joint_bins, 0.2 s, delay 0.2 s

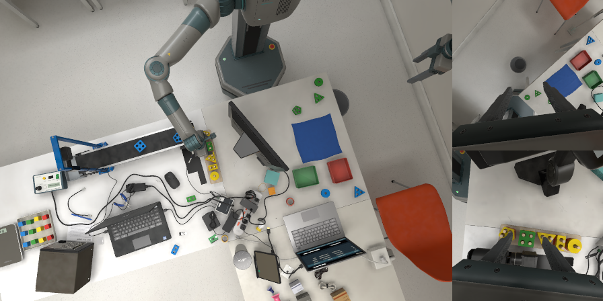R joints 96 59 -113 77 -72 70 104, 644 -478 108, 0 19 -98, 100 -1 0, 80. L joints 128 53 -108 79 -71 107 -98, 605 455 459, 0 0 -100, 84 -55 0, 84. Torso joints 668. Base. Camera 813 -408 1462, -9 1 -100, 26 97 -1

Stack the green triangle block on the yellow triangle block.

142 128 133 133 129 145 132 167 128 128 128 128 128 128 128 168 128 128 128 128
